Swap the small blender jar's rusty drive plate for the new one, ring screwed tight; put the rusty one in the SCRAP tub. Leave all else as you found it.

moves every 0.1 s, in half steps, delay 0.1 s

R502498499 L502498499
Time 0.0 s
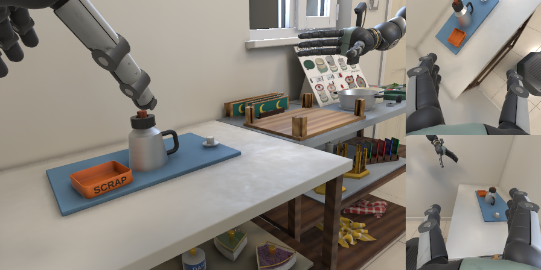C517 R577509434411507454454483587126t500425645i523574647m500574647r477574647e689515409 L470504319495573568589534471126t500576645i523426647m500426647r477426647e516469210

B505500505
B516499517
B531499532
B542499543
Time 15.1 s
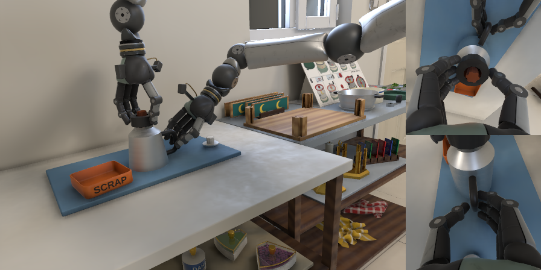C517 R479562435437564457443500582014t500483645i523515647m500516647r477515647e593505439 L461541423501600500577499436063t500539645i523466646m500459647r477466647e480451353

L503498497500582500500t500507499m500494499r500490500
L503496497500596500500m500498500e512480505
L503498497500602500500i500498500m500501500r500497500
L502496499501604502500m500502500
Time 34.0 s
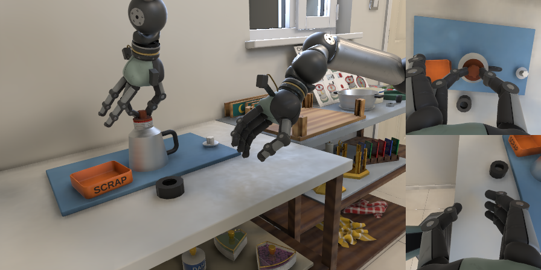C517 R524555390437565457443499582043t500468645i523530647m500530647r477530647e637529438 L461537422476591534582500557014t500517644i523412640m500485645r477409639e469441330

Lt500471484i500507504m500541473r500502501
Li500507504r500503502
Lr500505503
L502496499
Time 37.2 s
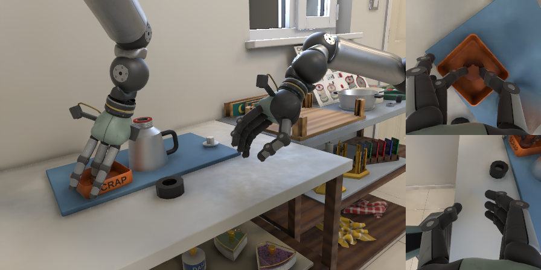C517 R524555390437565457443499582043t500468645i523530647m500530647r477530647e637528438 L440564397459591503510501599019t500519644i523423645m500483646r477418644e465460332

Lt500503500m500499500
Lt500508500i500492496m500493500r500493496
Lt500510501i500486493m500491501r500489493
Lt500511501i500482490m500491501r500489493
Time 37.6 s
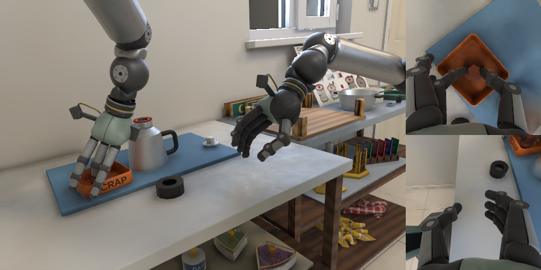C517 R524555390437565457443499582043t500468645i523530647m500530647r477530647e637528438 L440565397459591503510501599029t500525644i523416642m500478646r477413641e465460332

Lt500505501i500484490m500495501r500490493
Lt500501500i500488491r500490493
L503492500t500499500i500493494r500492494
L504482499r500495495
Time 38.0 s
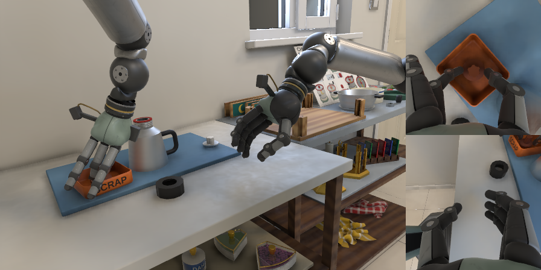C517 R524555390437565457443499582043t500468645i523530647m500530647r477530647e637528438 L440564397459591503510501599039t500529645i523400632m500473646r477401632e465460332

L512470495501502502500i500497497r500497497
L524458491501504502500i500496496
L539448491500504500500i500496496e504466492
L561440499499508498500i500497498r500499499
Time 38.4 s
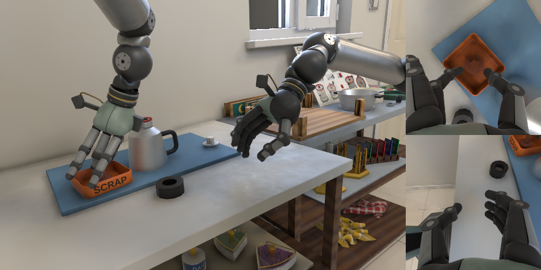C517 R524555390437565457443499582043t500468645i523530647m500530647r477530647e637529438 L445556396458591505512500599038t500529645i523400632m500473646r477398630e465454329

L580440509499512498500
L592448523500512500500i500497497
L595462533500512500500e527466545
L597472542499514498500e541458562
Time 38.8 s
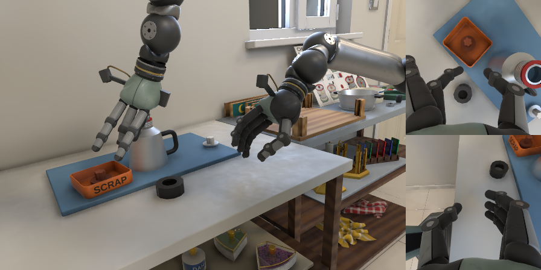C517 R524555390437565457443499582043t500468645i523530647m500530647r477530647e637528438 L463545400459591509522500598038t500529645i523398630m500473646r477398629e469446333

L596478550500516500500e544466565
L594486554500518500500e542484564
L594492557502518499500e548488567
L588498562502516499500e559482571
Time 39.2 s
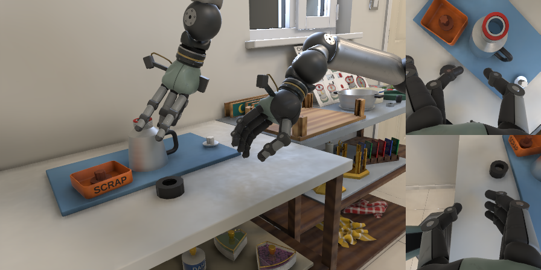C517 R524555390437565457443499582043t500468645i523530647m500530647r477530647e637529438 L484542411461591514534500594038t500529645i523397629m500473646r477398629e479440347

L586504566500516500500e563490573
L579510567500516500500e559508568
L576518572500516500500
L565528578501514502500
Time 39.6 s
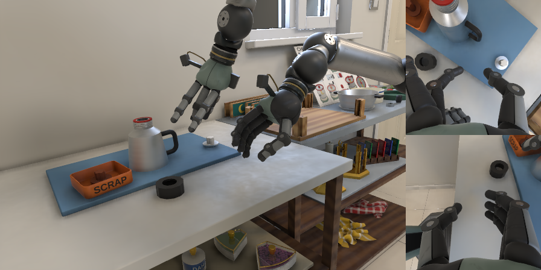C517 R524555390437565457443499582043t500468645i523530647m500530647r477530647e637529438 L502545427463591518545501589038t500529645i523397629m500473646r477398629e493441363

L548534577503512500500
L526540569503510500500e533554543
L505538556501508502500
L494530536
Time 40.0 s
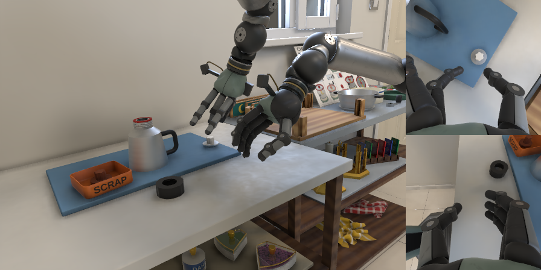C517 R524555390437565457443499582043t500468645i523530647m500530647r477530647e637528438 L508553443464591521552501586038t500529645i523397629m500473646r477398629e502451373

L490516516
L493506504502502499500
hold
hold
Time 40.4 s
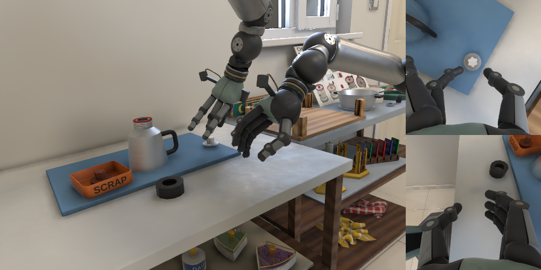C517 R524555390437565457443499582043t500468645i523530647m500530647r477530647e637528438 L507556445464591522553500585038t500529645i523397629m500473646r477398629e503453374

hold
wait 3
L499500496
hold
hold
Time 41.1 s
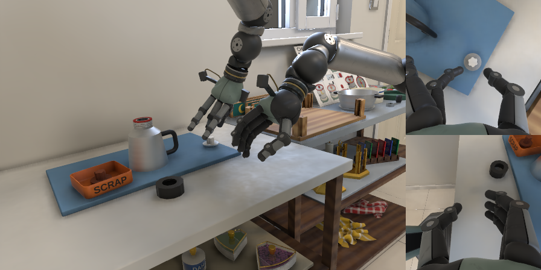C517 R524555390437565457443499582043t500468645i523530647m500530647r477530647e637528438 L507556445464591522553500585038t500529645i523397629m500473646r477398629e502453374

hold
L496506498
L489518499
L486528502
L483532504t500499500m500501500
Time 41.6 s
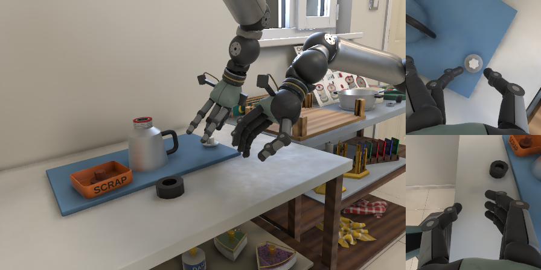C517 R524555390437565457443499582043t500468645i523530647m500530647r477530647e637528438 L505560446464591522553500585038t500529645i523397629m500473646r477398629e502455374

L487530503t500495500m500505500
L493520504t500492500m500508500
L496510501t500489500m500511500
Lt500497500i500501501m500505499r500500501
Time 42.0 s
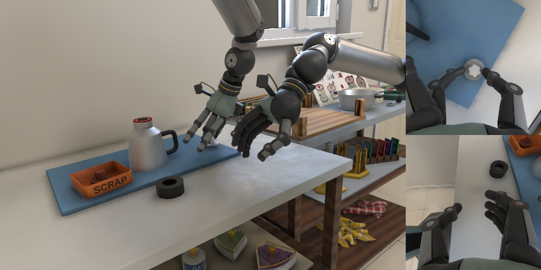C517 R524555390437565457443499582043t500468645i523530647m500530647r477530647e637528438 L503565447464591522553500585025t500523645i523397629m500480647r477398629e502459375

Lt500487495i500504504m500520492r500503503
Lt500476489i500506505m500535481r500506505
Lt500468483i500506505m500542472r500508507
Lt500470484i500506505m500541473r500507505
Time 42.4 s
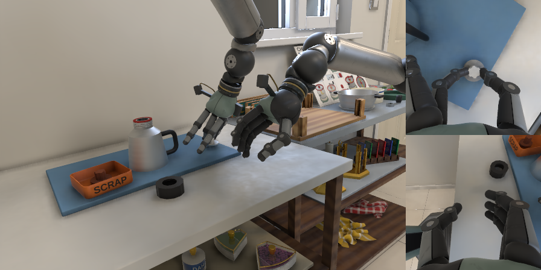C517 R524555390437565457443499582043t500468645i523530647m500530647r477530647e637528438 L503565447464591522553500585015t500518644i523403634m500486645r477405635e502459375

L500496497i500506505r500505503
L502486493i500507505r500504503
L504476489500502500500r500507504
L501456476500506500500
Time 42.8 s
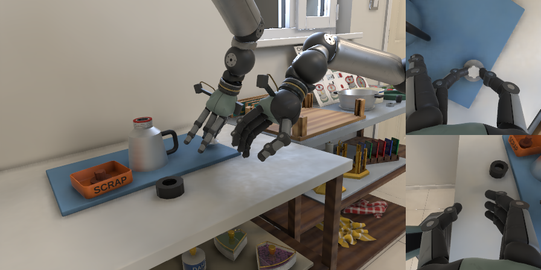C517 R524555390437565457443499582043t500468645i523530647m500530647r477530647e637528438 L503563446464591522553500585015t500518643i523410639m500486645r477410639e501457374

L495440460500508500500i500504503r500504502
L481424448500512500500i500505503r500504502
L463420443499518498500i500504502r500505502
L447420440499520498500i500501500
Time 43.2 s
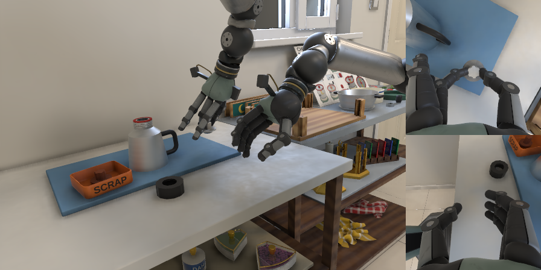C517 R524555390437564457443499582043t500468645i523530647m500530647r477530647e637528438 L499548436467591526561500579015t500518643i523415642m500486645r477417643e491445363

L436426441497522500500i500501501r500505502e443442409
L430434447498522501500i500504502
L422438450500522500500i500503501
L413450455500520500500i500499499
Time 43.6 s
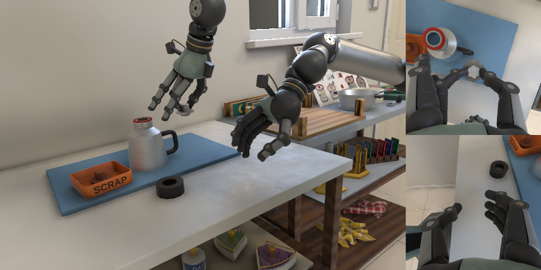C517 R524555390437565457443499582043t500468645i523530647m500530647r477530647e637529438 L484533425472591531574500568015t500518643i523418644m500486645r477421645e479434342

L406460461500520500500i500501500
L412482479500516500500i500503501e464520441
L428502498498512501500e473534473
L452514508498506501500i500504502e486530499
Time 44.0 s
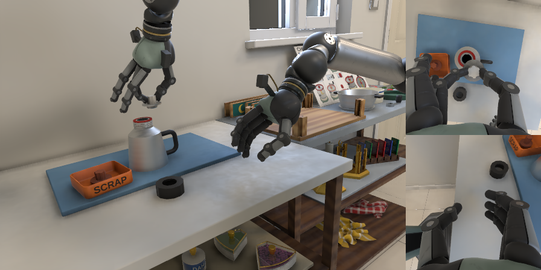C517 R524555390437565457443499582043t500468645i523530647m500530647r477530647e637528438 L465529420476591534582500558015t500518643i523420644m500486645r477422645e470437328

L479516512501504502500e496516508
L495510507
hold
hold
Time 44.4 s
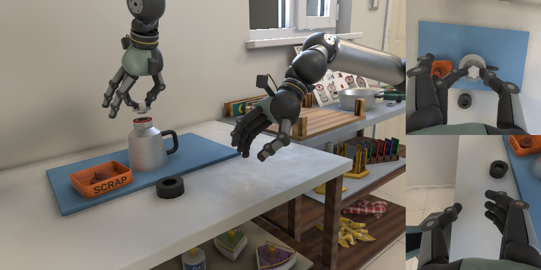C517 R524555390437565457443499582043t500468645i523530647m500530647r477530647e637529438 L462531422476591535583500556015t500518643i523422645m500486645r477422645e470439328

L502498499
hold
L500506500
L499512498
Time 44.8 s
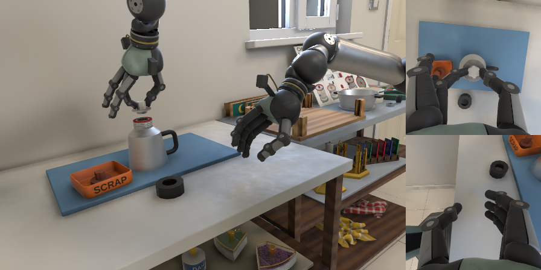C517 R524555390437565457443499582043t500468645i523530647m500530647r477530647e637529438 L461532423476591535583500556015t500518643i523422645m500486645r477422645e470439328

L500514497
L502514499
L502514499
L502510499
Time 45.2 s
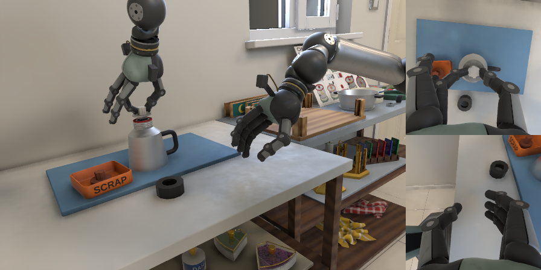C517 R524555390437565457443499582043t500468645i523530647m500530647r477530647e637529438 L461536422476591535583500556015t500518643i523422645m500486645r477422645e469441329

L502508499
L502506499
L502504499
hold
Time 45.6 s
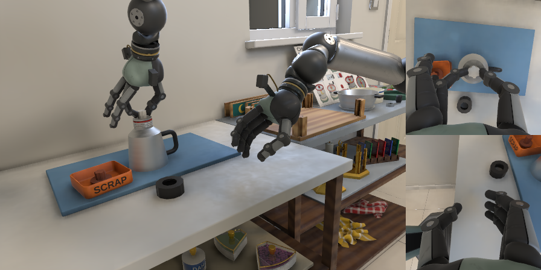C517 R524555390437565457443499582043t500468645i523530647m500530647r477530647e637529438 L461537422476591535583500556015t500518643i523422645m500485645r477422645e469442329

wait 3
Lt500480491m500537479r500501501
Lt500493500i500501500m500517494r500502501
Lt500522508i500503500m500487505r500503501
Lt500548505i500503501m500458506r500503501
Lt500553500i500502501m500451503r500503501
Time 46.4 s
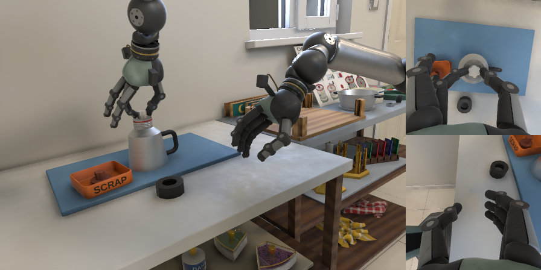C517 R524555390437565457443498582043t500468645i523530647m500530647r477530647e637528438 L461537422476590535583500556040t500533650i523425646m500475650r477425646e469442329

Lt500542495m500459500
Lm500478496
Lt500509496m500485495
Lt500505498m500490497
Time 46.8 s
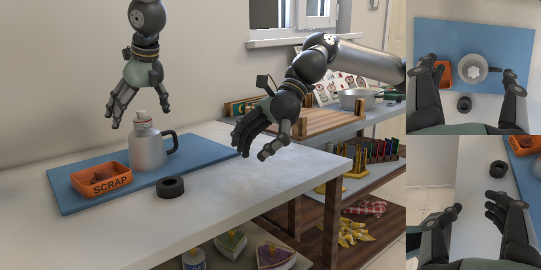C517 R524555390437565457443499582043t500468645i523530647m500530647r477530647e637529438 L461537422476591535583500556122t500572646i523426647m500433649r477426646e469442330

L502492499t500500499i500504500m500498498r500504500
L502484499t500496499i500507500m500505499r500508500
L496476493500494497500t500492499i500510500m500510499r500510500
L489472483501482492500t500490500i500510500m500510500r500510500
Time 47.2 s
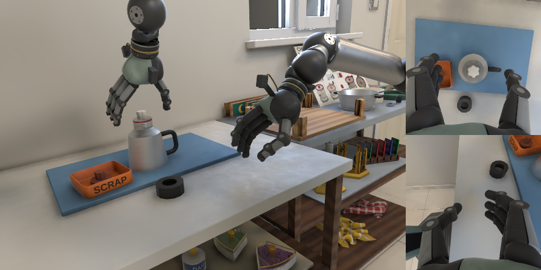C517 R524555390437565457443499582043t500468645i523530647m500530647r477530647e637529438 L461535422476591534582500558117t500569645i523433647m500434647r477434647e469441329

R498498504 L485472466504464483500t500491500i500511500m500510500r500510500
R492498512 L488476442508442475500t500492500i500511500m500511500r500511500
R482496528 L498486426511426470500t500493500i500511500m500511500r500511500
R471492547 L513500424513418469500t500494499i500511500m500511500r500511500
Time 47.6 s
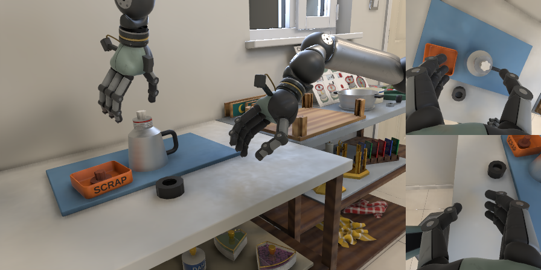C517 R521555393437565457443499582043t500468645i523530647m500530647r477530647e636528439 L458530411479593530551484585094t500559646i523446647m500447647r477447647e466442319

R462488568 L521514431514416470500t500493499i500509500m500505500r500505500e487516456
R457486583 L525522440514414473500t500492499i500504500m500505500r500505500
R456484588498502501500 L531526446514414473500t500491500i500503500r500504500
R456482588 L533530452511414473500t500499500i500502500r500503500
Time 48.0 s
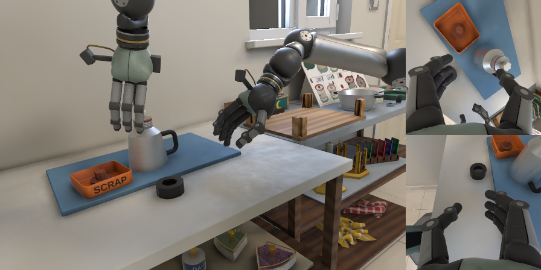C517 R512552410437564457443499582043t500468645i523530647m500530647r477530647e629522443 L463535397481594527485470594080t500552645i523454647m500454647r477454647e463446309

R456480591 L534536456507412471500t500488500i500510499m500509499r500509499
R458480590 L533542465501414470500t500499500i500501500m500501500r500501500e495520509
R455484590499502498500 L534548472494416468500t500497500e498518525
R451488588 L537552479489418471500e500522544
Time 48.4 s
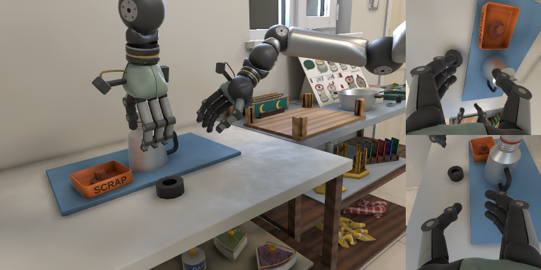C517 R502549430437564456443500582043t500468645i523530647m500530647r477530647e618513447 L470544389488598517426480564072t500547645i523457647m500457647r477457647e462451309

R449498573 L535556486484422474500t500499500e501528551
R448510551 L532558494482430478500e503532557
R456516526 L527550501487446485500
R471514506 L520536502491464492500
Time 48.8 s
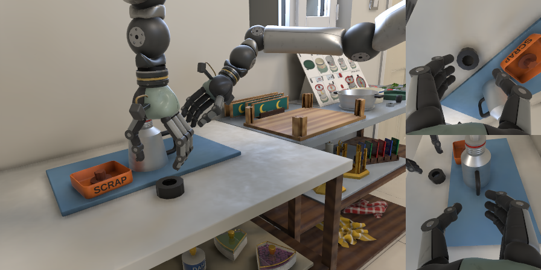C517 R491550442437564456443501582043t500468645i523530647m500530647r477530647e605504446 L477556387499600501402499519073t500546645i523456647m500456647r477456647e462457320

R488510495 L513518500496482498500
L507506499
R503500497
hold
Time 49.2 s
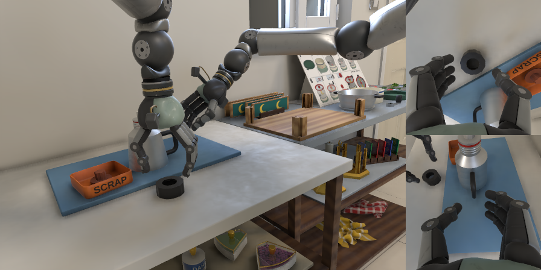C517 R489552442437564457444500583043t500468645i523530647m500530647r477530647e603504445 L479559387500600499401500511073t500546645i523456647m500456647r477456647e462459322

hold
R502498499
hold
L503496500
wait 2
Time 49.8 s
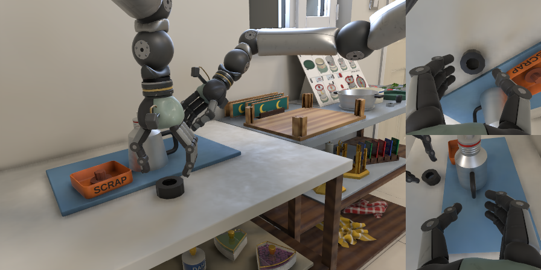C517 R488552442437564457444500583043t500468645i523530647m500530647r477530647e603504445 L479559387500600499401500511073t500546645i523456647m500456647r477456647e462459322

L503498500
hold
R502498499t500502500i500498500m500498500r500498500
R496504495t500505500i500495500m500495500r500495500 L503504500
R490510491i500495500r500495500 L503512500
R479520484500498500500t500505500i500495500m500495500r500495500 L504522499502500499500
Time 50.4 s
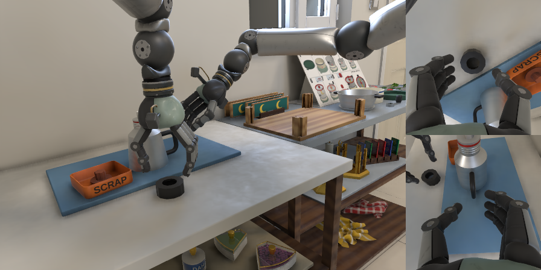C517 R488553441437564457444500583038t500471645i523528647m500527647r477528647e601504444 L479560387500600499401500511073t500546645i523456647m500456647r477456647e462460322

R473526480t500508498i500496499m500496499r500496499 L504530499
R472526479503498500500t500501500i500499500m500499500r500499500 L503534500
R475526479t500505498i500497499m500498499r500497499 L503532500500500500500t500499500i500501500m500502500r500502500
R482520484500500500500t500513495i500492498m500493498r500492498 L504524499t500495500i500505500m500505500r500505500
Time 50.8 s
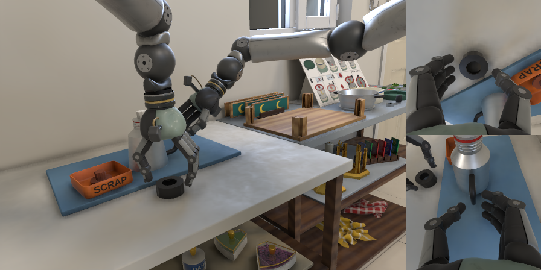C517 R481559437437564456442500582030t500476644i523524646m500523646r477524646e594504440 L479567388501600500401501511073t500546645i523456647m500456647r477456647e462464324

R490514488t500502500i500497500m500498500r500497500 L502514499t500492500i500508500m500509500r500509500
R496506493t500501502i500497501m500497501r500497501 L502506499t500489500i500511500m500510500r500510500
Rt500499503i500498501m500498501r500498501 Lt500495500i500505500m500505500r500505500
Rt500501502i500496501m500497501r500496501 Lt500495500i500505500m500505500r500504500
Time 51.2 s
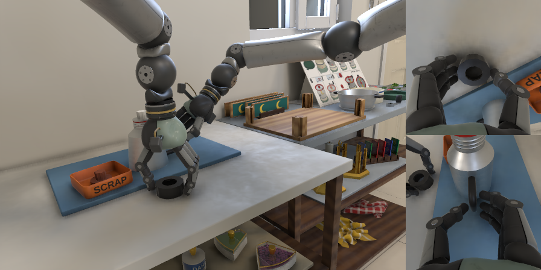C517 R479562435438564456442500582022t500480644i523520646m500520646r477520646e591504438 L479570388501600500401501511057t500539645i523464647m500464647r477465647e462465324

R503498500t500503500i500496500m500496500r500496500 Lt500494498r500503499
Rt500511496i500494498m500494498r500494498 Lt500480495i500509498m500511498r500510498
Rt500501500i500498500m500499500r500498500 L502498499t500469490i500515496m500518496r500515496
Rt500504499i500498500m500498500r500498500 Lt500470490i500514496m500520495r500514497
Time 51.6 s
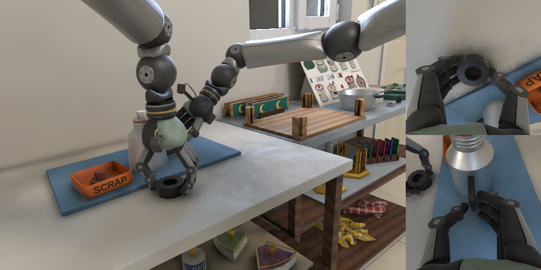C517 R478562435437564456443500582012t500485644i523514646m500515646r477514646e591504438 L479570388501600500401501511054t500535644i523469646m500463647r477471646e462465324

Rt500509497i500495499m500495499r500495499 Lt500473492i500514497m500524495
R506496498t500498501i500501500m500500501r500501500 Lt500478495i500511498m500518497r500509499
Lt500482496i500509498m500516497r500507499
Rt500495502 Lt500485497i500507499m500514498r500505499
